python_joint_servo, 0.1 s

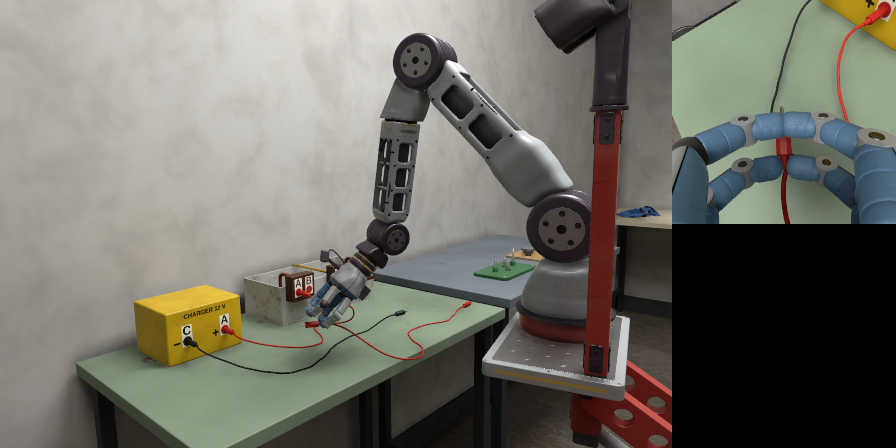R joints 2 36 136 -57 -41 109, 735 120 102, 48 53 -70, 65 -75 -12, 0, tips 18 -4 131, 18 5 132, -18 9 131, -18 -9 131. Torso joints 485. Base. Camera 127 1049 481, 50 -85 -15, -86 -50 -3
arm.servo_j([0.035, 0.627, 2.377, -0.988, -0.712, 1.906])
arm.gripper.move(0.000)
arm.move_thumb(0.018, -0.004, 0.131)
arm.move_index(0.018, 0.005, 0.132)
arm.move_middle(-0.018, 0.009, 0.131)
arm.move_ring(-0.018, -0.009, 0.131)
torso.move(0.485)
base.move(0.000, 0.000, 0.000)

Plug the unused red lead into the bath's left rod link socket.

arm.servo_j([0.112, 0.585, 2.387, -0.881, -0.682, 1.977])
arm.move_thumb(0.018, 0.015, 0.114)
arm.move_index(0.018, -0.026, 0.104)
arm.move_middle(-0.018, -0.019, 0.107)
arm.move_ring(-0.018, 0.019, 0.107)
base.move(0.000, 0.000, -0.001)
